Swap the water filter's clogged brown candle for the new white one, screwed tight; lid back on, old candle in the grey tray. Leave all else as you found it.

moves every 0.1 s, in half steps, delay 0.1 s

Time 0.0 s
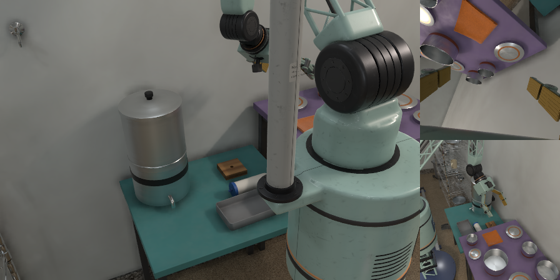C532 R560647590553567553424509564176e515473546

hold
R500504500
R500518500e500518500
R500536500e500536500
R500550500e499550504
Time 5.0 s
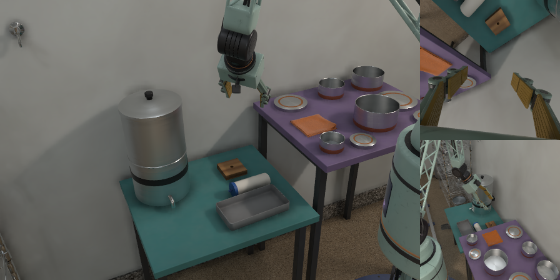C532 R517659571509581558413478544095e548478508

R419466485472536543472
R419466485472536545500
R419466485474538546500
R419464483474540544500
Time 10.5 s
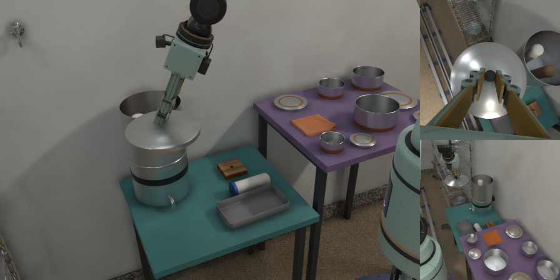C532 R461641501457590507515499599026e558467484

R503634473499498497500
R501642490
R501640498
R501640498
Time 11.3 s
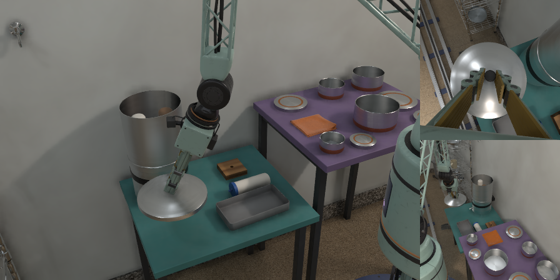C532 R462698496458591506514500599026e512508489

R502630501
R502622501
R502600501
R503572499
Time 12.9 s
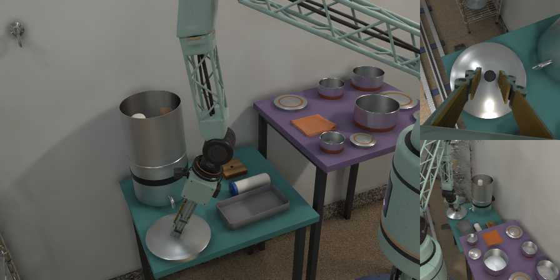C532 R462733496458591506514500599045e494538492

R504484499498502499500
R510462501496508499508
R513426506490522499500
R506402513481542500500
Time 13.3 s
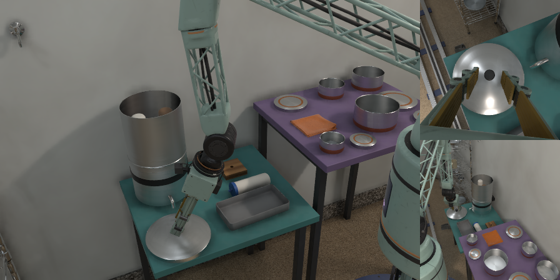C532 R464725497458591506521503598058e498530492

R495390521473560499500
R483390526469572498500
R475390530467578497500
R474388531469578498500
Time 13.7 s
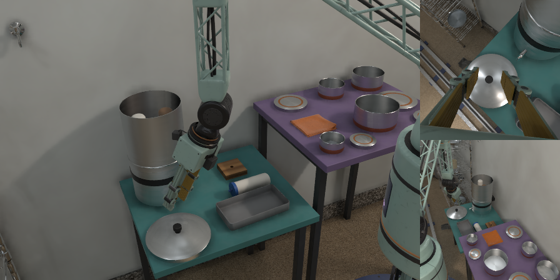C532 R461702501461592506564522574058e513508493

R472386533473570497500
R470380532478556497500
R469374534487536495500
R472374539494520494500
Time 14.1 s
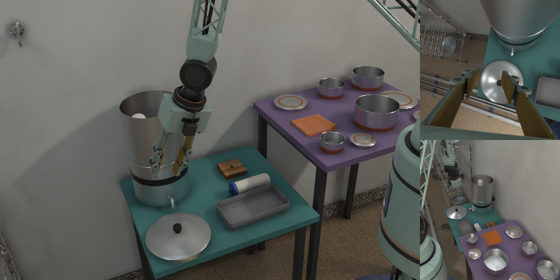C532 R456677508466594507588529538058e530489493

R473382537494520494500
R474394540489532496500
R479410543484550497500
R484422547482566498500
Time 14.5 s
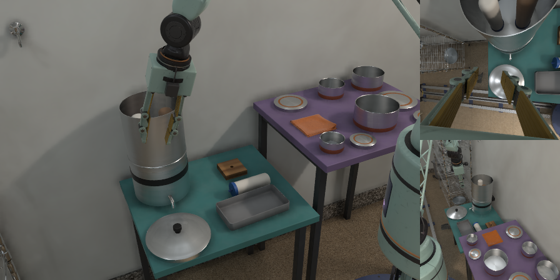C532 R451655516471595506595528513058e543478495

R486440552482574498500
R491454558480578497500
R494468561480578495500
R498478563481578494500
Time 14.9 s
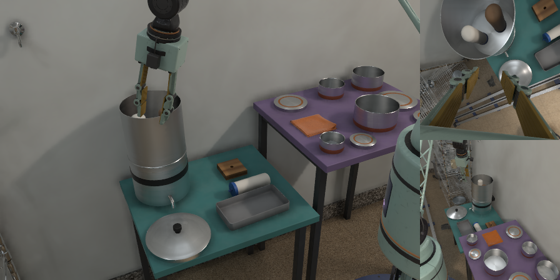C532 R449644527477597506587523457058e547476499

R501488566484578492500
R503496571484578490500
R504502575487578489500
R505508578489578490500
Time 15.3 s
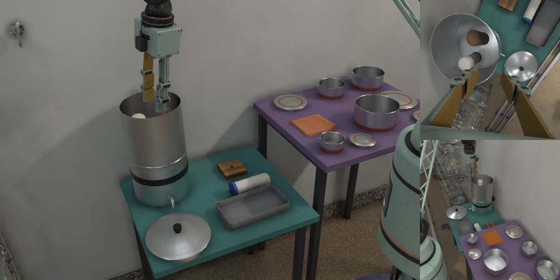C532 R450642542487599504551510414058e544480507

R507512578491578490500
R509512579491578489500
R508510577493574489500
R506510570495566490500
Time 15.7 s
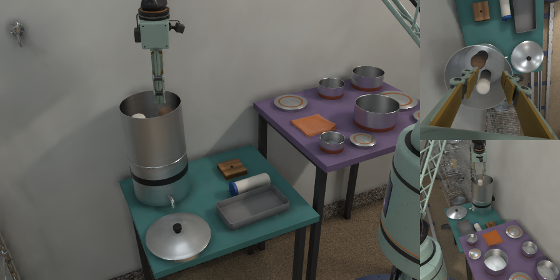C532 R451644558496600501497501400058e540488518

R507508549498548493500
R503506528501528496500
R501502509503512499500
hold
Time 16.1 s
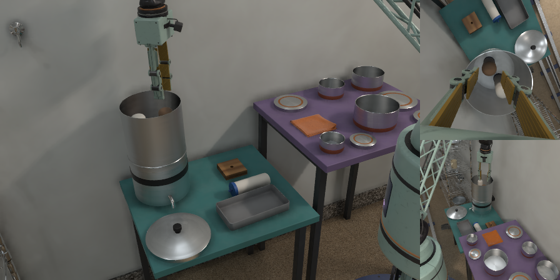C532 R452645565500600499473499404058e538491523

R500500500
hold
R500502500
R500512500
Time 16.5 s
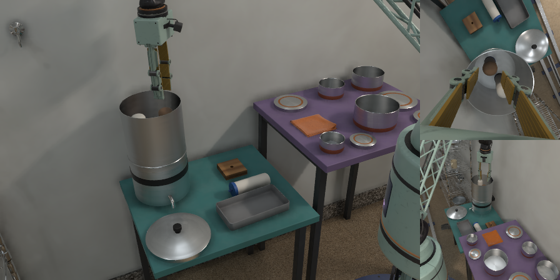C532 R452645565500600500473500404058e538491522

R500526500
R500548500
R500564500
R500568500
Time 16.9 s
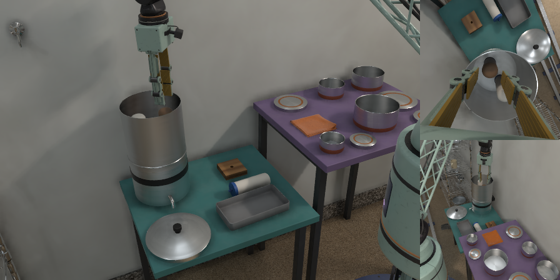C532 R452654565500600500473500404058e534495524

R500564500
R502556501
R500556500
R500542500
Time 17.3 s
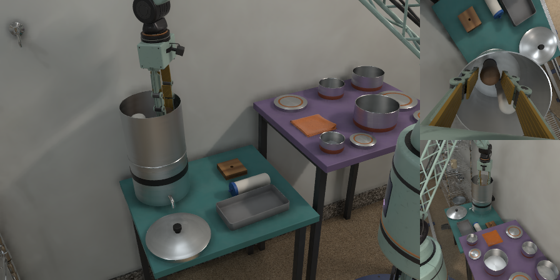C532 R452667565501600500473500404058e529502527

R500526500
hold
R500502500
hold
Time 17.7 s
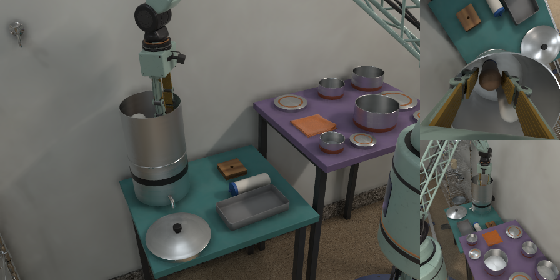C532 R452670565500600500473500404058e528503527

R500500500500500500460
R500500500500500500460
R500500500500500500460
R500500500500500500460
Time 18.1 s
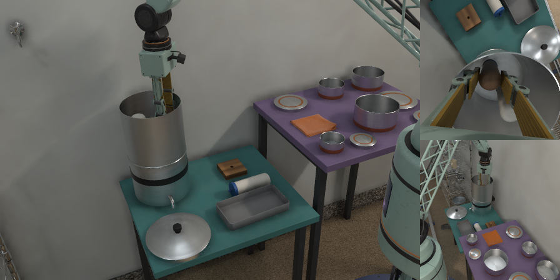C532 R452670565500600500473500404048e528503527

R500500500500500500490
R500500500500500500490
R500500500500500500490
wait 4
R500500500500466500500
R500500500500432500500
R500500500500416500500
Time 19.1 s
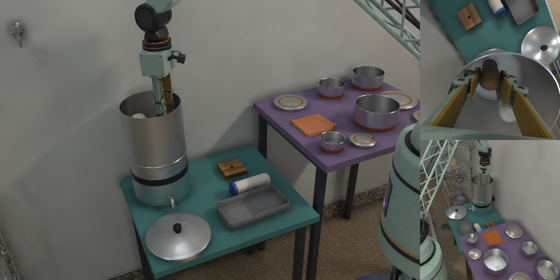C532 R452670565500600500488500401048e528503527

R500500500500416500500
R500500500500416500500
R500500500500416500500
R501500498500416500500
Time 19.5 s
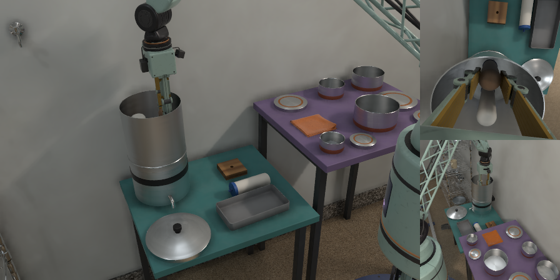C532 R452670565500600500548500412048e528503527

R501500498500416500500
R501500498500416500500
R501500498500418500500
R501500498500418500500
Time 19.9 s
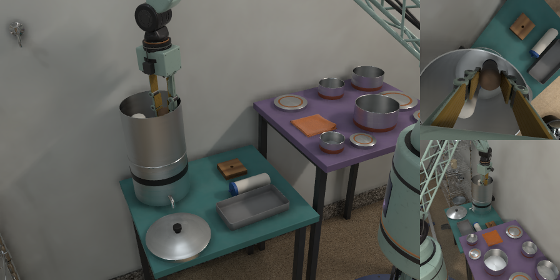C532 R452670565500600500590500456048e528503527

R501500498500416500500
R501500498500416500500
R501500498500416500500
R503500499497414501500
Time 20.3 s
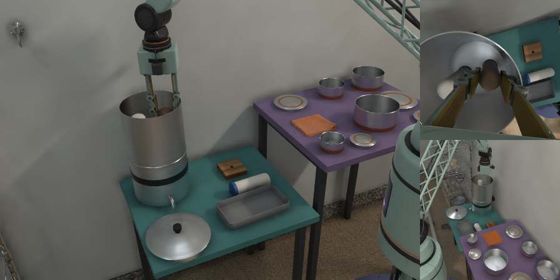C532 R452670565501600502599499513048e527503526

R503500499493412502500
R503500499492414499500
R503500499494414500500
R502500501494416500500
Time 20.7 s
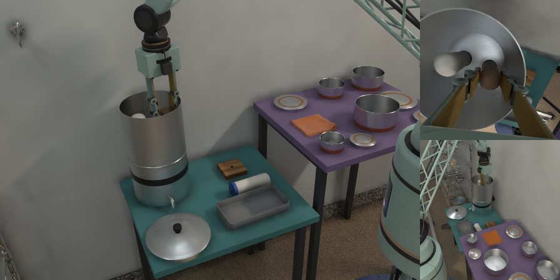C532 R452670565500600502573499569048e528503527

R503500499497416501500
R503500499499416502500
R503500499498416499500
R503500499498418499500
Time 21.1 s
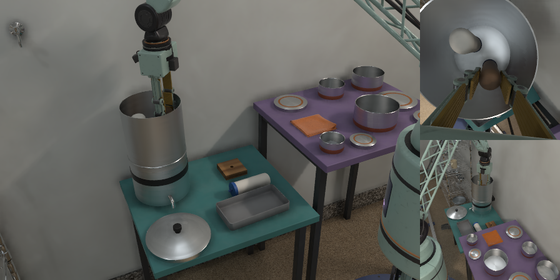C532 R452670565499600501520500598048e528503527

R503500499498418499500
R503498499498416499500
R502498501501416498500
R502496501501416498500
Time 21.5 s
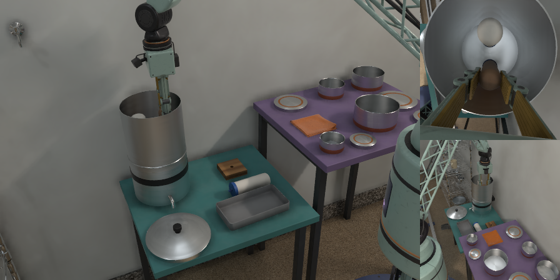C532 R452670565499600500460500592048e528503527

R502494501501418498500
R503494499500418500500
R502492501500422500500
R502492501500448500500
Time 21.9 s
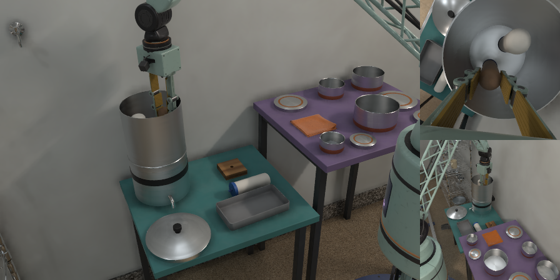C532 R452670565500600500415500552048e528503527

R502492501501480498500
hold
hold
R502492501500500500510
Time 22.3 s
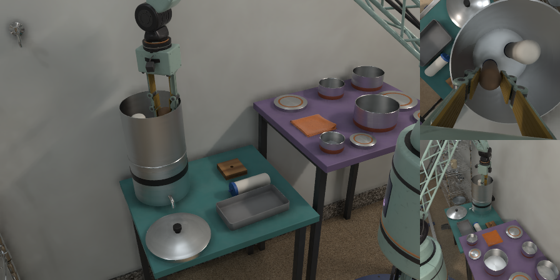C532 R452670565500600500408500538048e528503527

R502492501500500500508
hold
hold
R500502500498504499500
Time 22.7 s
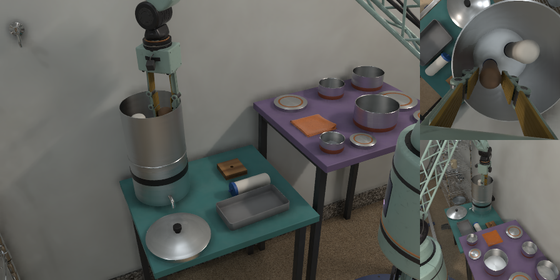C532 R452669565500600500407499538056e529502527

R500492500500532500500
R500484500500562500500
R501476498500580500500
R500474500500584500500
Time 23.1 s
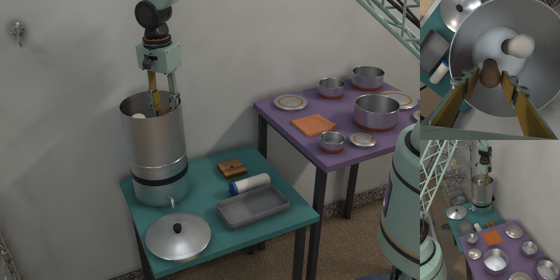C532 R452667565499600500422500563056e530501527

R500472500498584499500
R500474500498582499500
R499480502501582498500
R498482499501584498500
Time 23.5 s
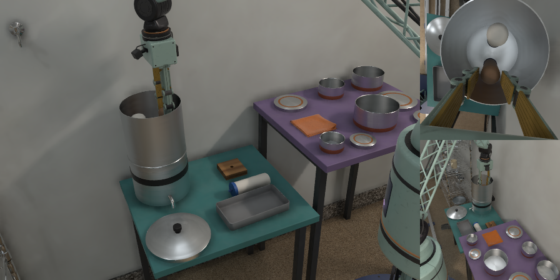C532 R453661565499600500473500596056e532498526

R498486499500584500500
R500490500500584500500
R500494500500582500500
R500496500500582500500
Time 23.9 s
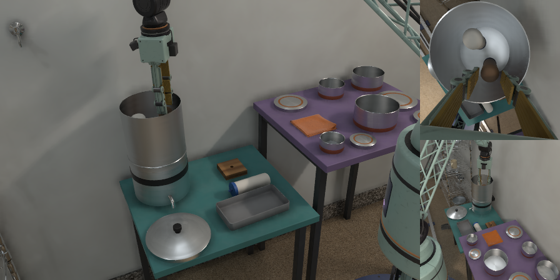C532 R452659565500600500534500594056e533497525

R500500500500582500500
R500500500500584500500
R500500500500584500500
R503500499500582500500
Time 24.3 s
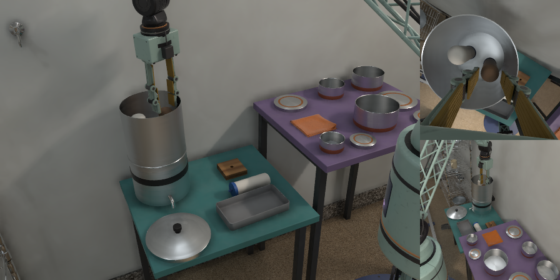C532 R452658565500600500582500558056e532497525

R503502499499582502500
R503502499499584502500
R502502501500584500500
R502502501500584500500
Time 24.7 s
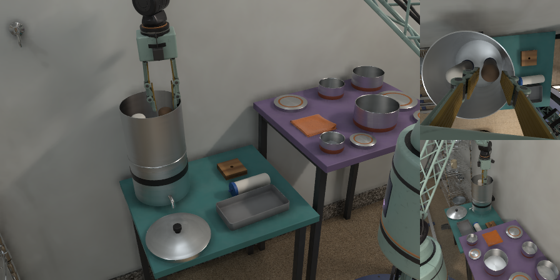C532 R452658565500600500600500501056e533497525

R500504500500584500500
R500504500499582502500
R498508499500582500500
R500514500500582500500
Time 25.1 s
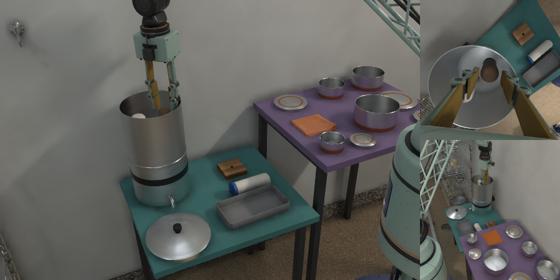C532 R452659565500600500582500443056e532498525

R500518500500584500500
R502524501500584500500
R500526500500584500500
R500530500500582500500
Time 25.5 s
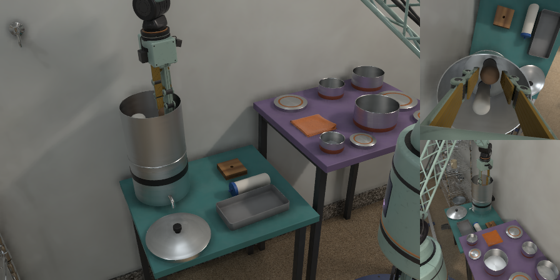C532 R452663565500600500535500406056e530500526

R500530500502582501500
R500530500502580501460
R498522499499556502460
R500510500499522502460
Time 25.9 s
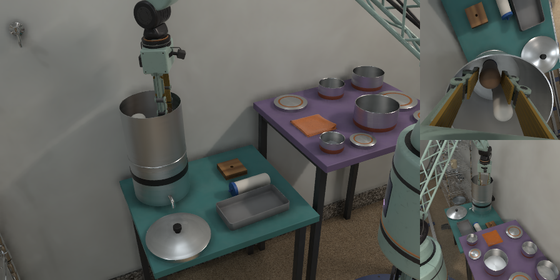C532 R452670565501600500477500403056e528503527

R500498500500502500460
R501498498500498500490
R500498500500500500490
R500498500502498501490
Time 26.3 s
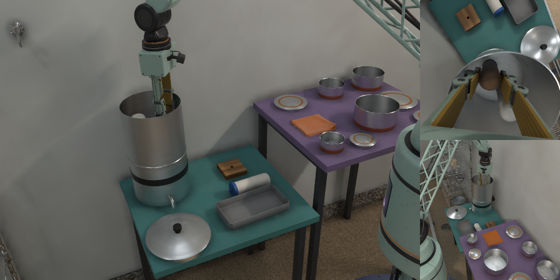C532 R452670565500600500473500404048e528503528

R500498500500472500500
R501498498500440500500
R500496500500420500500
R500496500500416500500
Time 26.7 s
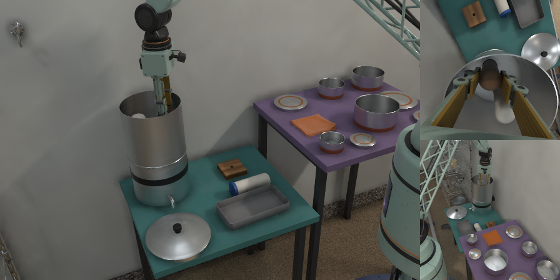C532 R452670565500600500501500400048e528503528

R500498500500416500500
R501496498500418500500
R501496498500418500500
R501496498500416500500
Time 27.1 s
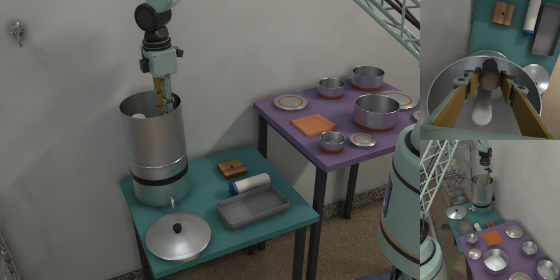C532 R452670565500600500558500418048e528503528

R501496498500416500500
R501496498500418500500
R501496498500418500500
R501498498500416500500
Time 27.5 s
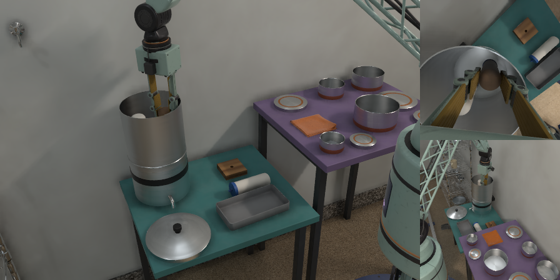C532 R452670565500600500594500466048e528503527

R501498498500416500500
R501498498500416500500
R503498499499416502500
R503496499495414502500
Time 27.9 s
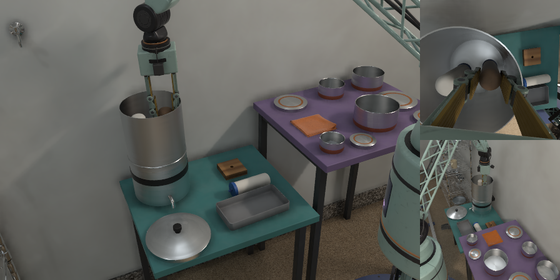C532 R452670565501600502597498526048e527503526

R502498501493414502500
R500498500496414501500
R500498500494414500500
R500498500496416499500
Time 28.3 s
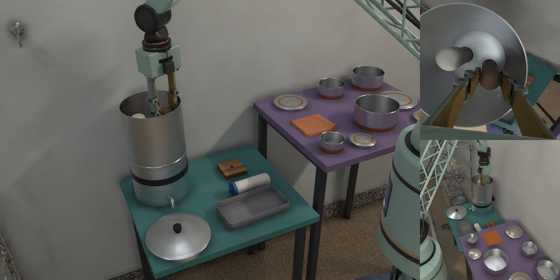C532 R452670565500600501563499577048e528503527

R502498501499416502500
R500498500499416502500
R500498500499418502500
R500498500498418499500
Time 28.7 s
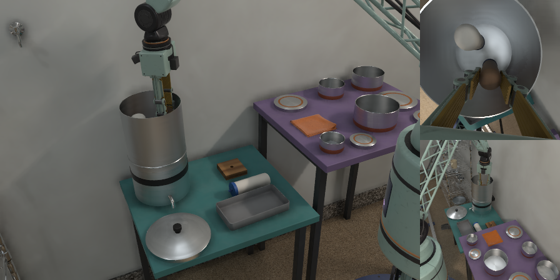C532 R452670565500600501507499600048e528503527

R500496500498416499500
R500496500498416499500
R500494500498418499500
R501494498498418499500
